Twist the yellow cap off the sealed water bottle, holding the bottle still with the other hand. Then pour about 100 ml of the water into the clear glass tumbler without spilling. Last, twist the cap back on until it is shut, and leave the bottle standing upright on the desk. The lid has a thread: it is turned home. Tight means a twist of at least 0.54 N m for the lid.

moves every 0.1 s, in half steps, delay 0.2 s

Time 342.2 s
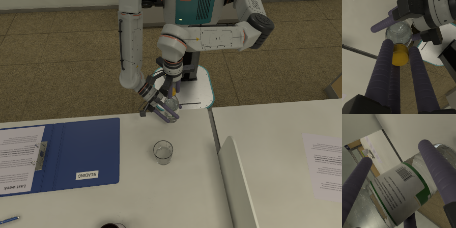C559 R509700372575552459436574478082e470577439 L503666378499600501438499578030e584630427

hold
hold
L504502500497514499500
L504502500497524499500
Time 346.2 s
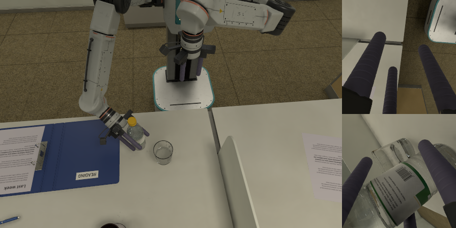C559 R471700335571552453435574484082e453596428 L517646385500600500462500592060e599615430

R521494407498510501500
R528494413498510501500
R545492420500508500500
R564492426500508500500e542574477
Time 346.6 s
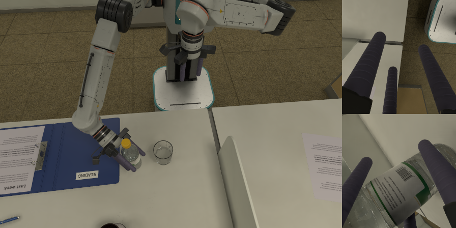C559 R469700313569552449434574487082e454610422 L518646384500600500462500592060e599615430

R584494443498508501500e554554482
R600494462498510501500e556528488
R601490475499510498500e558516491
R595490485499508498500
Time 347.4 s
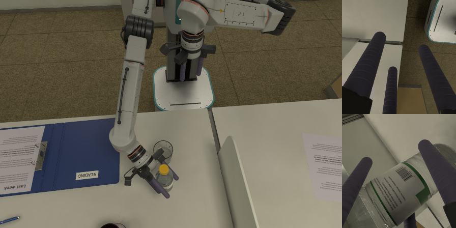C559 R502700292563552442433574494082e473623417 L518646385500600500462500592060e599615430

R504508505
R503508505
R503504505
hold
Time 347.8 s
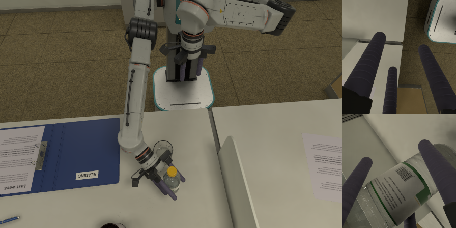C559 R506702291562552442433574495082e475625417 L518646385500600500462500592060e599615430

hold
R500498504500500500528
hold
hold
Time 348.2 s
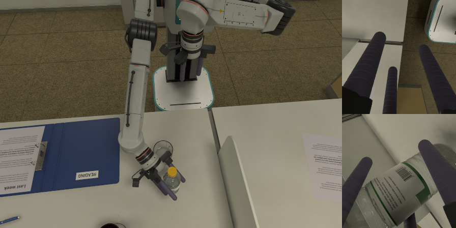C559 R506703291562552442433574494082e475626417 L518646385500600500462500592060e599615430

hold
hold
hold
hold
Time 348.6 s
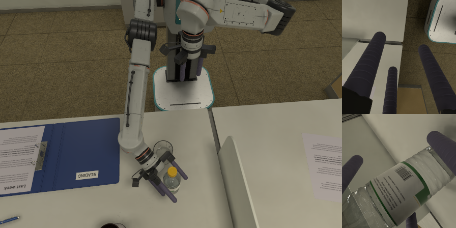C559 R506703291562552442433574495110e475626417 L518646385500600500462500592060e599615430

hold
R501496506
hold
hold
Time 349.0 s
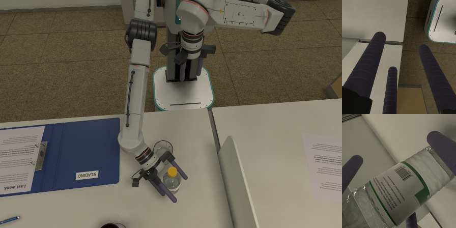C559 R506703291562552442433574495110e475626417 L518646385500600500462500592060e599615430

hold
hold
R499496507
R490486516
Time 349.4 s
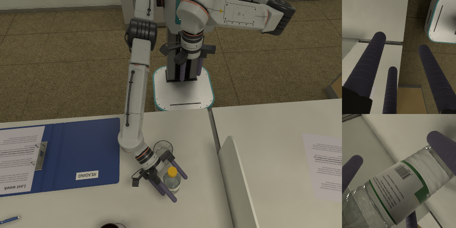C559 R506703291562552442433574495110e475625417 L518646385500600500462500592060e599615430

R479472526
R465458537e492446511
R457448548e490432516
R451442551e484430521
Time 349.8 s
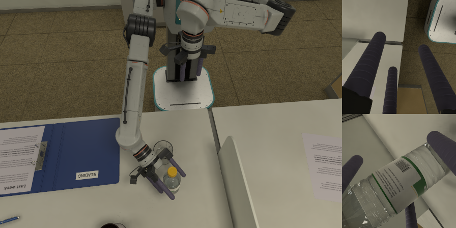C559 R504701294562552441433574495110e474619418 L518646384500600500462500592060e599615430

R451440551
R454440547
R459440544
R468452536
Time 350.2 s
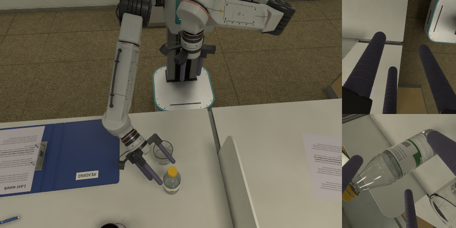C559 R493689304562552441433574495110e471602423 L518646385500600500462500592060e599615430

R480466523
R492482511e503498501
hold
hold
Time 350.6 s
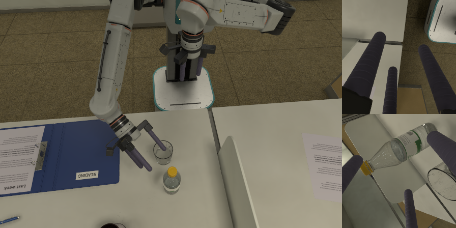C559 R485679311562552441433574494110e467591429 L518646385500600500462500592060e599615430

hold
hold
hold
hold
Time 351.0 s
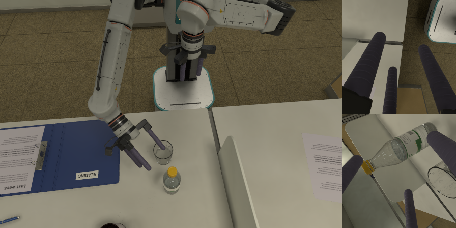C559 R485678311562552442433574495110e467591429 L518646384500600500462500592060e599615430

hold
hold
hold
hold
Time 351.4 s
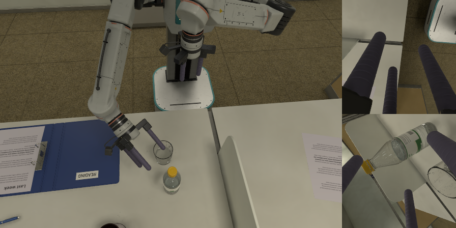C559 R485678311562552442433574495110e467590429 L518646385500600500462500592060e599615430

hold
hold
hold
hold
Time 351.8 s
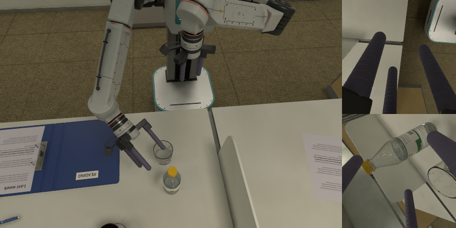C559 R485678311562552442433574495110e467591429 L518646385500600500462500592060e599615430

hold
hold
hold
hold
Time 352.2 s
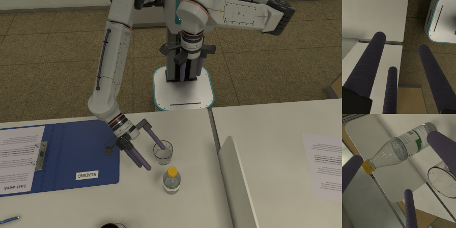C559 R485678311562552442433574495110e467591429 L518646385500600500462500592060e599615430

done
